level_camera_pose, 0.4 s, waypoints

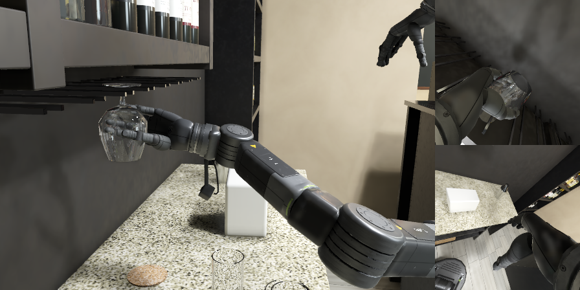R 489 1 1068, 0 100 0, -58 0 81, 96, tips 15 -12 123, 21 106 124, 4 106 125, -13 107 122, -28 104 102. L -183 130 726, -77 -26 -59, 61 0 -79, 67, tips 16 -5 124, 21 -85 125, 4 -89 125, -12 -96 122, -28 -84 109. Camera 499, 0 21 98, 100 -1 0
R622500517500600500442500581096t500500500i500500500m500500500r500500500l500500500 L454533431423474441561500421067t500500500i500500500m500500500r500500500l500500500

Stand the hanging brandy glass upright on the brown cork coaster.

L463531430427474437565500424051t500477498i500511499m500507499r500503501
